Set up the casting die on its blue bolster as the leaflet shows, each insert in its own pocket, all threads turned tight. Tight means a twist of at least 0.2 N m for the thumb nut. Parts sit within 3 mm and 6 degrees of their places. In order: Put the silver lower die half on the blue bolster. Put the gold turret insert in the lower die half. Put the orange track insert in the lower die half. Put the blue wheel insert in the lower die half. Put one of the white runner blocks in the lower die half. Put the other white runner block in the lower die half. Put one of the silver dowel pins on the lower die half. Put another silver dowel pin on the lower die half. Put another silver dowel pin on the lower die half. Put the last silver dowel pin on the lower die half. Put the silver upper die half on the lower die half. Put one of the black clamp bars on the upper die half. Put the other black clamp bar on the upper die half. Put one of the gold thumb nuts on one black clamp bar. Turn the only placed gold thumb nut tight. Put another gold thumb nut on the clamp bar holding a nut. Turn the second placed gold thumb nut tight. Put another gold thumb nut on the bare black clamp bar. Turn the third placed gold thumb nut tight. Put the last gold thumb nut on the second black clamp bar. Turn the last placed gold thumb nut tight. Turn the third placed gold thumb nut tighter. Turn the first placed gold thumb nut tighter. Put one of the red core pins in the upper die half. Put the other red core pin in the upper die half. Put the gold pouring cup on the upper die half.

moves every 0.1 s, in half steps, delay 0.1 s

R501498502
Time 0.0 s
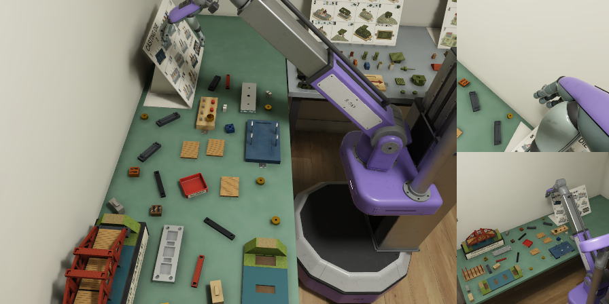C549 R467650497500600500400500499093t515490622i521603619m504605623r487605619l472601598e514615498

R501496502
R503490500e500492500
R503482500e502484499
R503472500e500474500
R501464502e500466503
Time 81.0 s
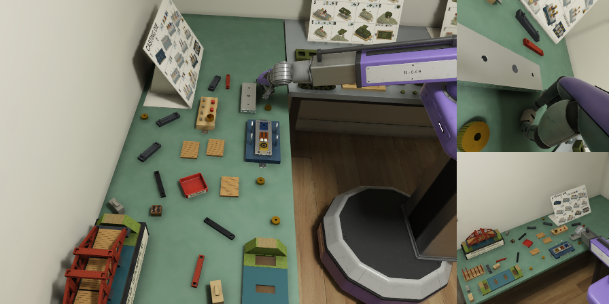C549 R544735543531592526436500577002t515540623i515576623m506537588r492531578l482532571e572679504

Rt500503498i500497500m500499499r500500499l501500500
Rt501508496i501491500m500498496r500499496l501499497
R501492502t501509496i501490500l502499496
R500480500m500498496r500499496
R501464494500498500500m500498496r500499496l502499496
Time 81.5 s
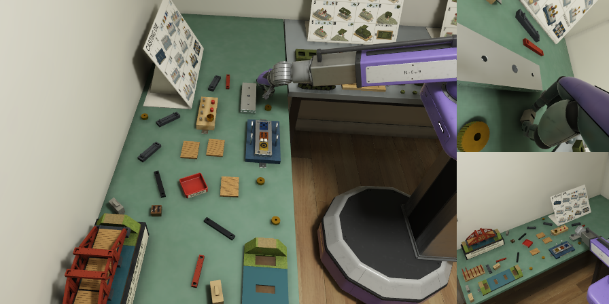C549 R544735543531592526436500577000t516541622i515574623m506537586r492531577l482532569e572679504

R500450483500494500500t500510496i500491499m500498496r500499496l501499496
R496444461500484500500m500498496r500499496
R493446433500474500500m500498496r500499496l501499496
R489456404500462500500i501492499m500498496r500499496l501500496
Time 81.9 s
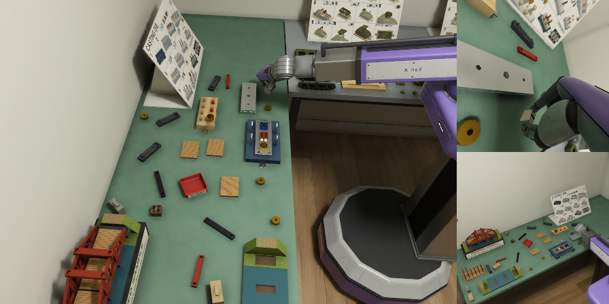C549 R544726540530592527432500574000t516541622i515573623m506535583r492529572l483530563e574672502

R486468384500454500500
R485482372500450500500m501499496r500499496
R485490365498448501500m501499496r500499496l500500498
R486498366497446500500
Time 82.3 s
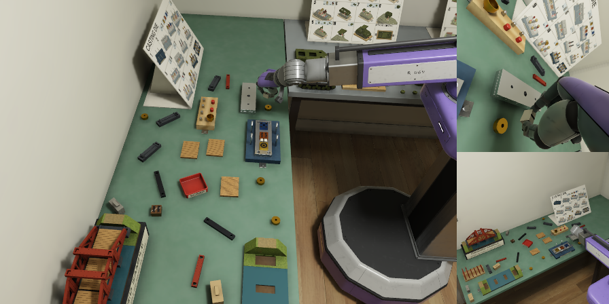C549 R541719519521591535414500551000t516541622i515573623m506535582r492528568l484530559e580666486

R486500371497448500500m500499496r500500497l500501499
R486506384497454500500
R489512401498460501500t500509497m500499496l500501500
R492522429498472501500m500499496r499501498
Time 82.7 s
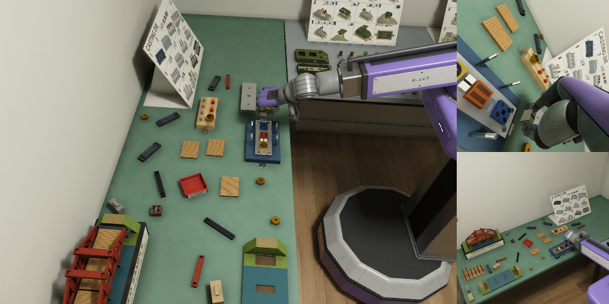C549 R537719494508591540402500520000t516541622i515573623m507535579r492528565l483531557e585665472

R496530461497484500500
R498528487m500499496
R500518497m500499496r500500498
R501508502498500501500
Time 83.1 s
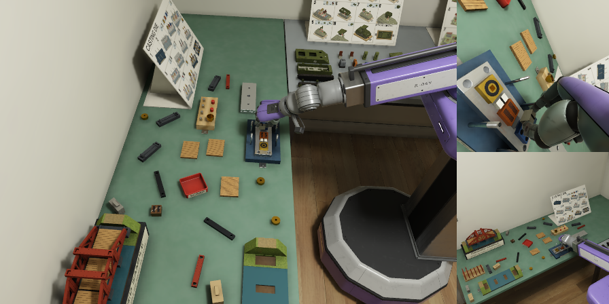C549 R536724484503591541400500506000t515541622i515573623m507534575r492529564l483531557e586669467

R501502502m500499496
hold
hold
R510500500498498504500
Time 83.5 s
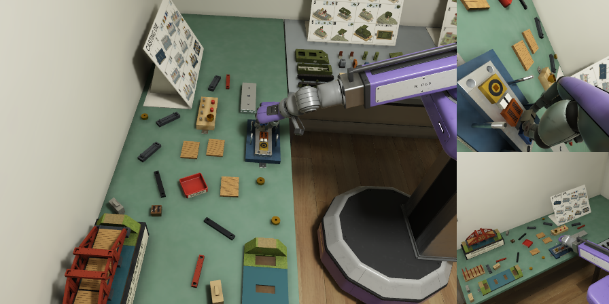C549 R536725484503592540400500506000t515541622i515573623m507533571r492528564l483531557e586670467

R518502501499498508500
R516504501
R508506501
R501506502
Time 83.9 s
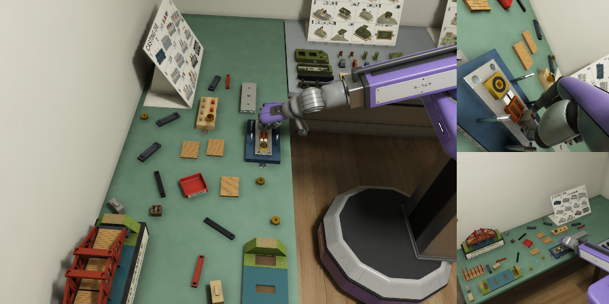C549 R537726484499592540400497505000t515541622i515573623m507533571r492528564l483531557e590671467

R501506502
R501504502
R501506502
R501506502
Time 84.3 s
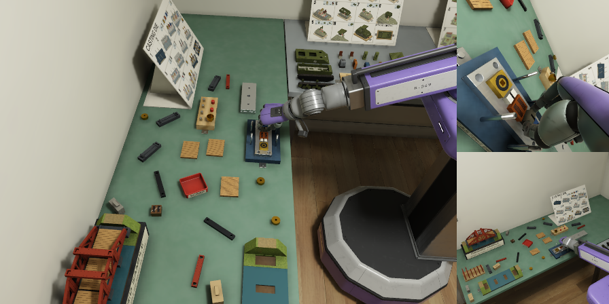C549 R538727484499592540400496505000t515541622i515573623m507533571r492528564l483531557e590673467

R501506502
hold
hold
Rt502508497
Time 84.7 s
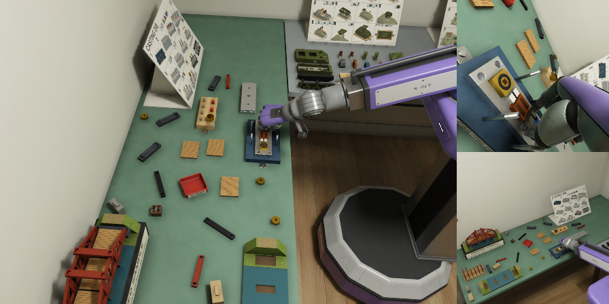C549 R538728484499592540400496505000t515541622i515574623m507533571r492528564l483531557e590673467

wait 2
Rt501504499i500496500r500500499
Rt499500500i500501500m500500501r500500499
Rt500499500m500500501r499500500
Rm500500499r499500500
